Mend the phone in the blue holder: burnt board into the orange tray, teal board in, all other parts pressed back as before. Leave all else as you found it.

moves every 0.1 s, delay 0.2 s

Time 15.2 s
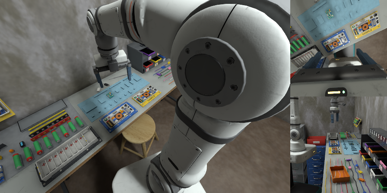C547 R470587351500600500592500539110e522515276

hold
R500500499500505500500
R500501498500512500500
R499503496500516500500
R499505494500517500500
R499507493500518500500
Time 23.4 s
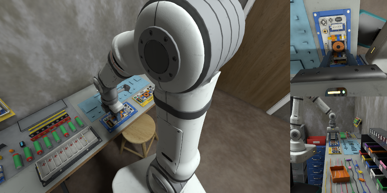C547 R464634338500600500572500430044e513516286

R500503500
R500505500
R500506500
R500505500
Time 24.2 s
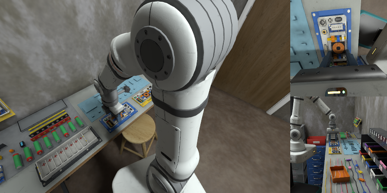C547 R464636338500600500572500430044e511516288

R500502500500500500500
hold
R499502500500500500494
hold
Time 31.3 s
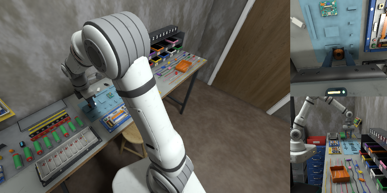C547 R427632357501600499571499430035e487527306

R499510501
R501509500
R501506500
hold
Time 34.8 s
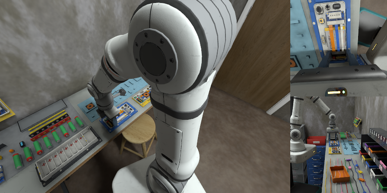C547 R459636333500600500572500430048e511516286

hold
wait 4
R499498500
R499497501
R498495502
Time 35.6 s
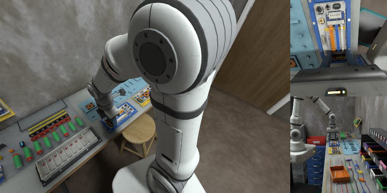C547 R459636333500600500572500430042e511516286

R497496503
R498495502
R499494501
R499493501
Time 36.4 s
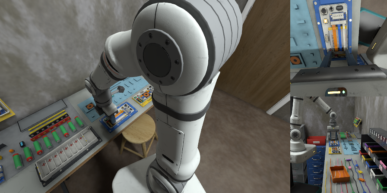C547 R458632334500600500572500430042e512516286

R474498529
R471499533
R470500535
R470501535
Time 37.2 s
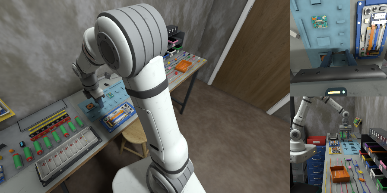C547 R438631358500600499572499430042e494523303

R493510509
R497512504
R499513501
R500511499
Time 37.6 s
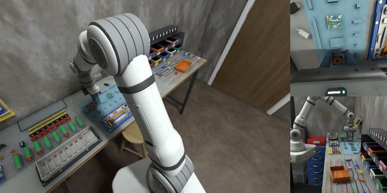C547 R431634365500600499572499430042e488528310

R500507499
hold
hold
R500500500
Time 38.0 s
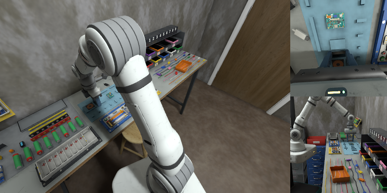C547 R431639365500600500572500430042e486529311

hold
R500500500500500500510
R500500500500500500508
hold
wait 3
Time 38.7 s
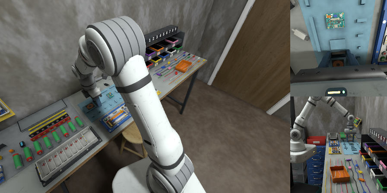C547 R431639365500600500572500430049e486529311

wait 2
R500492500500500500497
R502484499
R509482496499500501500
R519485492498500502500
R530489487497500503500
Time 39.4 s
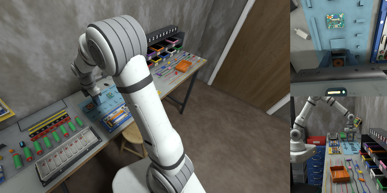C547 R431636365500600500572500430047e488528310

R540492482497500503500
R545496480497500502500
R547498479497500502500
R547500479497500502500
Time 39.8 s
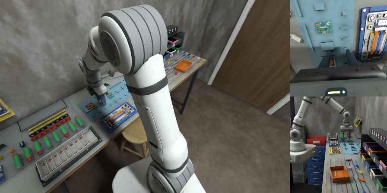C547 R443631360496600496572500430047e497523304

R546500480497500502500
R539502483497500502500
R530505487497500502500
R520507491497500502500
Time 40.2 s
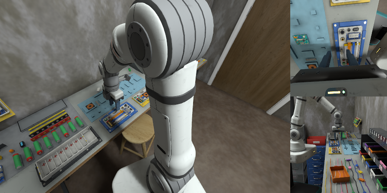C547 R463631351492599492572500430047e510518294

R512508494497500502500
R506509497
R502509499
R500507501
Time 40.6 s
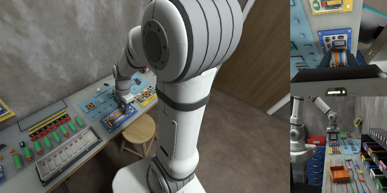C547 R472633347489599488572500430047e514517291

R500505501
hold
hold
R500500499
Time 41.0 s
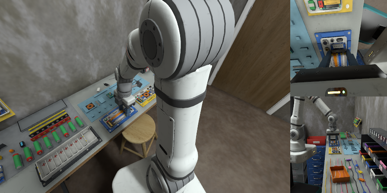C547 R473636347489599487572499430046e513517293

R500499499
R500498499
hold
hold
hold
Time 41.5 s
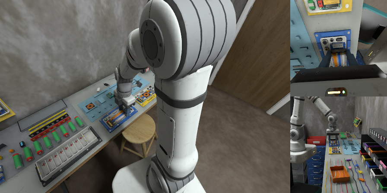C547 R473636346489599487572499430047e513517293

R500500500500500500485
hold
hold
R500500500
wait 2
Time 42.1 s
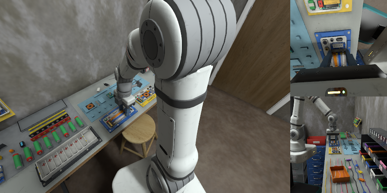C547 R473636346489599487572499430042e513517293

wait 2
R500498501
R499497501
R498495502
R497496503
R498495502
R499495500
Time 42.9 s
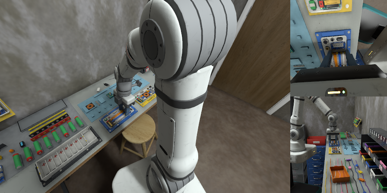C547 R472635347489599487572499430042e513517293

R499493501
R498492503
R496494511
R494497520
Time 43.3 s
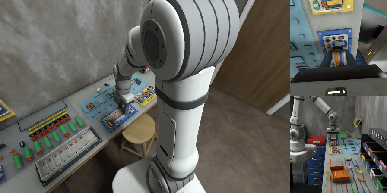C547 R472632347489599487572499430042e514517292

R491499533
R488499543
R486499549
R486500551
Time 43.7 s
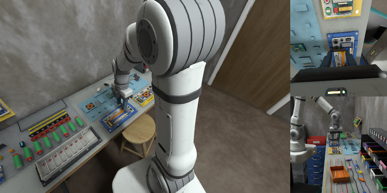C547 R469631356489599487572499430042e511518297

R486501551
R486502549
R488504541
R491506532
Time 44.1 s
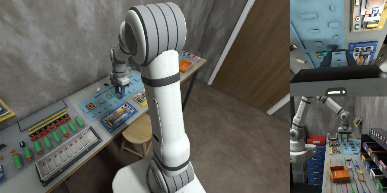C547 R463630377489599487572499430042e504524314

R494508521
R496510513
R498512506
R500513502
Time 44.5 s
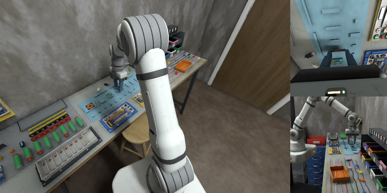C547 R459633391489599487572499430042e500531325

R500510500
R500506499
hold
hold
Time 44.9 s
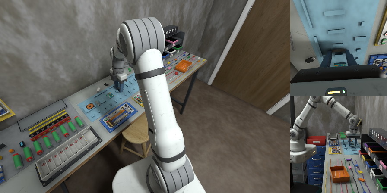C547 R458638393489599487572499430042e499533328

R500501500500500501510
R500501500500500501507
hold
hold
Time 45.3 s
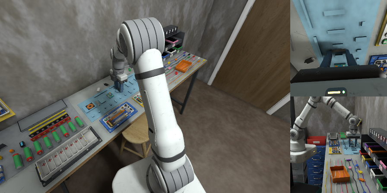C547 R458638393488599488572500430046e499533328

hold
hold
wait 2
R500492499500500500523
R501485499500499500500
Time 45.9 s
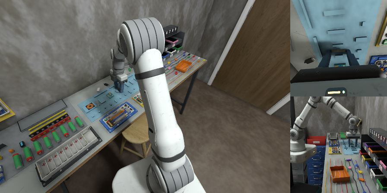C547 R458639393488598487572500430049e499533328

R501483495502492500500
R502485489503485500500
R504489481503482500500
R506492476503481501500
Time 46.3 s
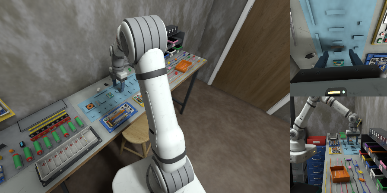C547 R459633391489599488577501436068e500531325

R506496473504481501500
R505498472504481500500
R506499471503481500500
R506500472503481500500
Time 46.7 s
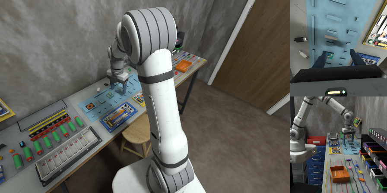C547 R461630381491599491591505460072e502526317

R506500471503481500500
R506500471502480500500
R506499472502481500500
R506499472502481499500
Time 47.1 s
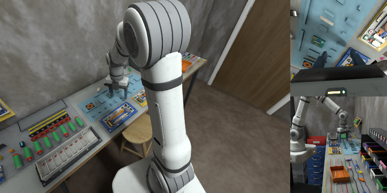C547 R463630369493600493599506487072e505522307

R506499471503481499500
R506500471503481499500
R507500471502481499500
R506500472502481499500
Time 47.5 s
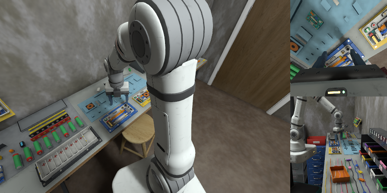C547 R466630357495600496599505516072e509518297

R506500472501481499500
R505500473501481499500
R505502477502481499500
R504504482502481499500
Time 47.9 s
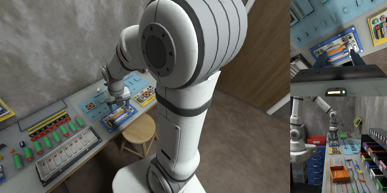C547 R469631345498600497590503543072e514516288

R503507488501481499500
R501508493501482499500
R500508497501488499500
R500507498
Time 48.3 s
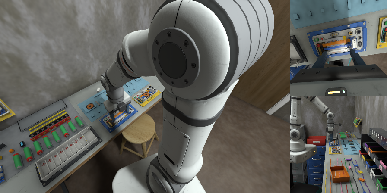C547 R470633338500600500575501567072e517516283

R500506500
R500504500
R500502500
R500501500
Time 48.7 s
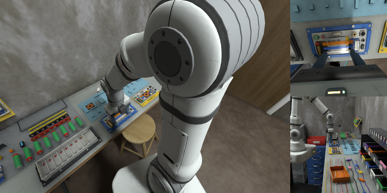C547 R470636338500600500570499572072e515516284

hold
hold
R500500500500500500492
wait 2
R500500500500500500492
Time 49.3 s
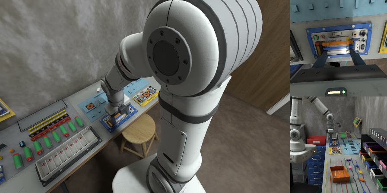C547 R470636338500600500570500572071e515516285

hold
hold
R500500500500500500492
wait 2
R500497500
R500494500
R501492500
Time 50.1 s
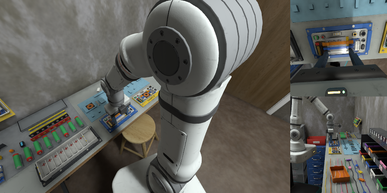C547 R470636337500600500570500572064e515516285

R500493500
R500494500
R499494501
R495495506
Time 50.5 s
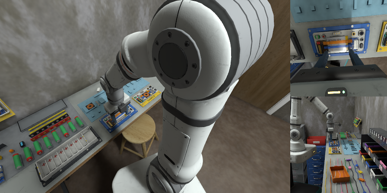C547 R470633338500600500570500572064e517516283

R488495513
R481497520
R476498526
R472499530
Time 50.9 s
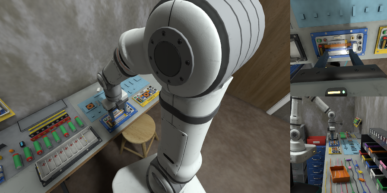C547 R467631341500600500570500572064e515516284

R470500531
R470501531
R472501530
R476503525
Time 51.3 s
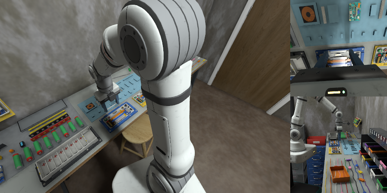C547 R455630354500600500570500572064e506518295

R481506520
R488509513
R493510508
R497511504
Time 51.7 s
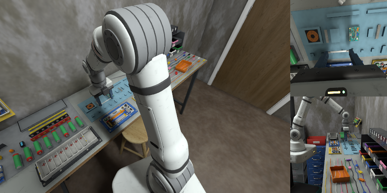C547 R446632364500600500570500572064e497523305

R499513501
R500511500
R500506499
hold
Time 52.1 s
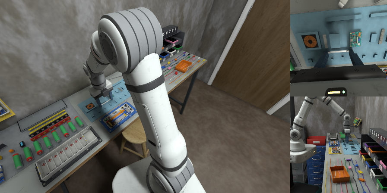C547 R444638365500600500570500572064e494525308

hold
hold
R500500500500500500510
R500500500500500500509
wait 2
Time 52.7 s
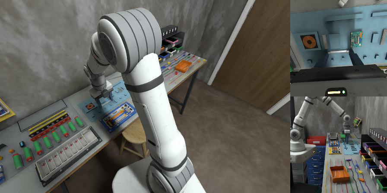C547 R444638365500600500570500572064e494525309

hold
hold
R500493500
R502486499
R507483493
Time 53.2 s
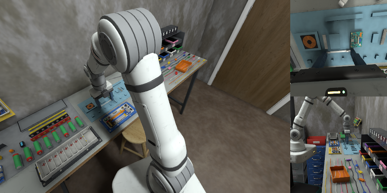C547 R444638365500600500570500572073e494525309

R514485486
R523489476
R530492468
R533496464
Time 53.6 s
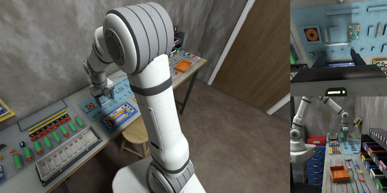C547 R448632361500600500570500572073e498522304

R533499464
R529502469
R523504476
R515507484
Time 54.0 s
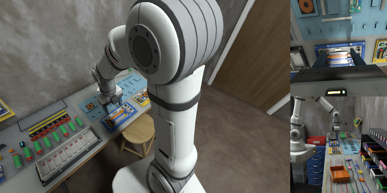C547 R462631346500600500570500572073e509517291

R509508490
R504508495
R501507499
R500506500
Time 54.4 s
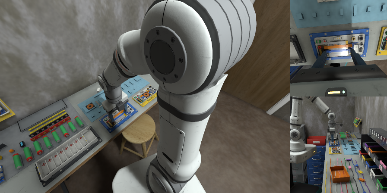C547 R468634340500600500570500572073e514516285

R500504500
R500502500
hold
hold
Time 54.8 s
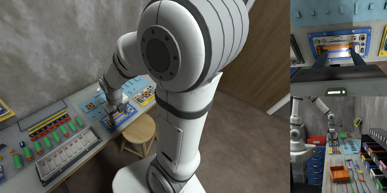C547 R468636340500600500570500572073e513516287

R500500500500500500492
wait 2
R500500500500500500492
R500500500500500500492
hold
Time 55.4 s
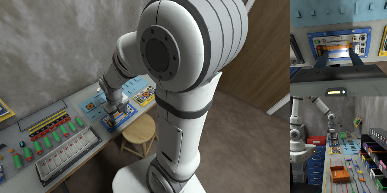C547 R468636340500600500570500572065e513516287

R500500500500500500492
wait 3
R500497500
R500494500
R500492500
R500494500
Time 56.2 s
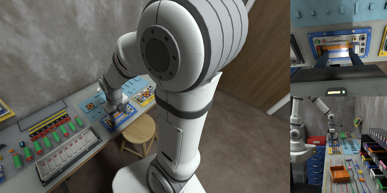C547 R468636340500600500570500572064e513516286

R500494500
R500494501
R498494508
R496495516
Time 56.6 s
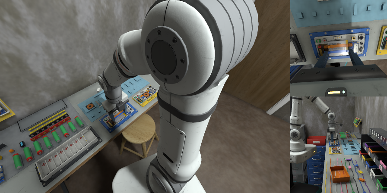C547 R468633340500600500570500572064e515516285

R494497525
R493498531
R492500536
R492501536
